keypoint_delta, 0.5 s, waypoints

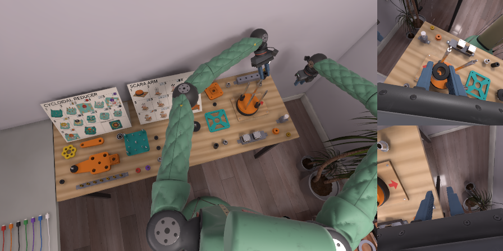R 678 1149 712, 0 100 1, 97 0 25, 28. L 420 1017 680, 33 76 -56, -87 1 -50, 29. Base. Camera 1329, 0 94 35, 100 0 0

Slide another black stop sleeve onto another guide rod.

R500500500 L500512499523500514474500486 B500500500
